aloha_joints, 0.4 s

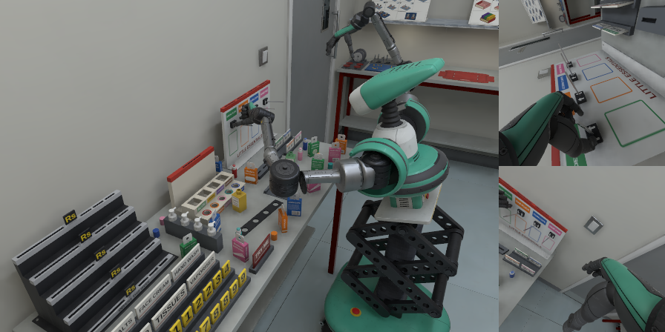R joints 163 67 -90 83 96 -109 17, 439 -399 1239, 0 0 -100, 100 0 0, 96, tips 15 -12 123, 21 106 124, 4 106 125, -13 107 122, -28 104 102. L joints 103 43 -74 97 59 -37 -42, 706 65 1033, 91 6 -41, -8 100 -3, 30, tips 20 -14 124, 15 -77 126, 6 -43 74, -10 -40 66, -22 -40 59. Torso joints 137. Base. Camera -128 1293 1675, 47 -73 -51, -85 -52 -3
[1.799, 0.746, -1.290, 1.698, 1.035, -0.650, -0.734, 0.32, 0.020, -0.014, 0.124, 0.015, -0.077, 0.126, 0.006, -0.043, 0.074, -0.010, -0.040, 0.066, -0.022, -0.040, 0.059, 2.838, 1.166, -1.565, 1.451, 1.673, -1.911, 0.303, 1.00, 0.015, -0.012, 0.123, 0.021, 0.106, 0.124, 0.004, 0.106, 0.125, -0.013, 0.107, 0.122, -0.028, 0.104, 0.102, 0.137, 0.000, 0.000, 0.000]

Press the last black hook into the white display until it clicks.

[1.801, 0.704, -1.306, 1.590, 1.115, -0.603, -0.843, 0.17, 0.009, -0.021, 0.124, 0.015, -0.077, 0.125, 0.006, -0.043, 0.074, -0.010, -0.040, 0.066, -0.022, -0.040, 0.059, 2.827, 1.154, -1.572, 1.434, 1.670, -1.899, 0.296, 1.00, 0.015, -0.012, 0.123, 0.021, 0.106, 0.124, 0.004, 0.106, 0.125, -0.013, 0.107, 0.122, -0.028, 0.104, 0.102, 0.137, 0.000, 0.000, 0.000]
